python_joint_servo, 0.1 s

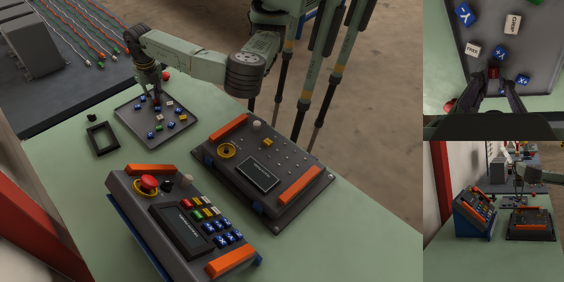R joints -35 104 86 117 75 87 12, 614 -182 26, 0 0 -100, 100 -8 0, 19. Torso joints 572. Base. Camera 962 545 716, -41 -49 -77, -74 67 -3
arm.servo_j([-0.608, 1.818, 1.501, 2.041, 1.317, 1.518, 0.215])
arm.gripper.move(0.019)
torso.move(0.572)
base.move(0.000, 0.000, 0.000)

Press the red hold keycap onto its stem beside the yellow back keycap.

arm.gripper.move(0.000)
